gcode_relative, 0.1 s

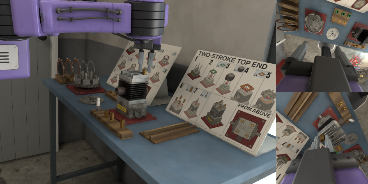R 540 -154 196, 0 0 -100, -83 56 0, 22. L 488 204 304, 0 0 -100, 0 -100 0, 94. Base. Camera -61 -867 371, 61 75 -28, 79 -61 8

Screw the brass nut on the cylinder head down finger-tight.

T1 G91 G1 X0.0 Y0.0 Z0.0 A0.0 B0.0 C-12.2 S0.1
